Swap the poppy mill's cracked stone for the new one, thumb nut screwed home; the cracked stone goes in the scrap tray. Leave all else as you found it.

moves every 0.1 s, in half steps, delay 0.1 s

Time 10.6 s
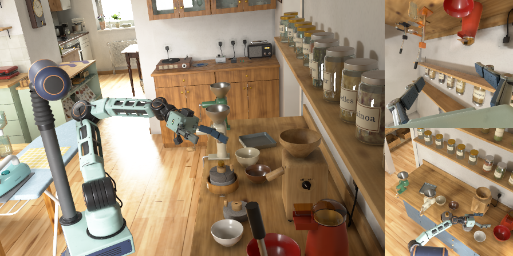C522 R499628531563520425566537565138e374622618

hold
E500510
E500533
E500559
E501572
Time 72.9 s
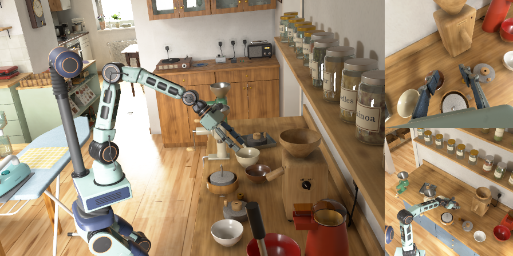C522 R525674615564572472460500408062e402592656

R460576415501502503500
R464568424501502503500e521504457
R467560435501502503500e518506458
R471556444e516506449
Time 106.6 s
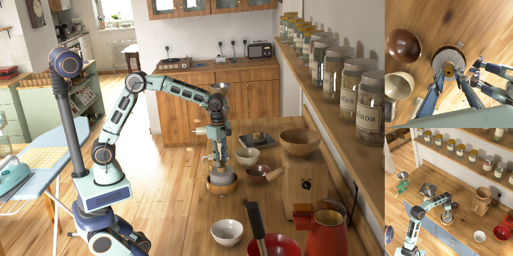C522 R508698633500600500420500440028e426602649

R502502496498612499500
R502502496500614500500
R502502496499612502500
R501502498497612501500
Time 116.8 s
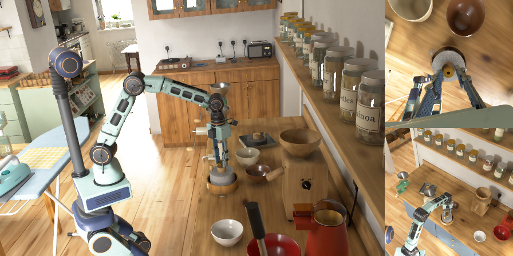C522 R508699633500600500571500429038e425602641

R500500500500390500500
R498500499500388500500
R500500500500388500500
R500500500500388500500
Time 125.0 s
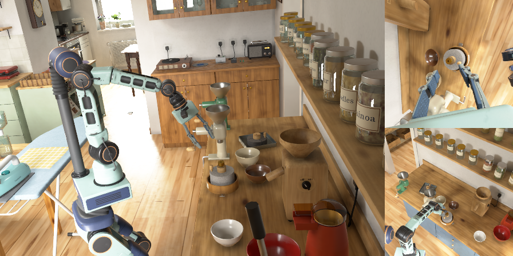C522 R492671634546588497416543466061e374587634

hold
hold
hold
hold
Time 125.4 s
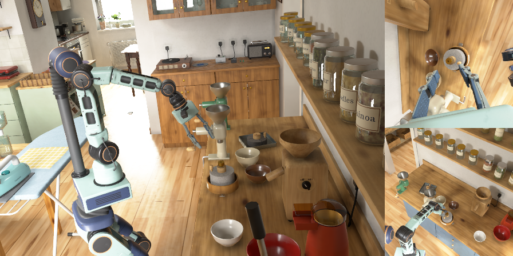C522 R492671634546588497416543466061e374587634

done
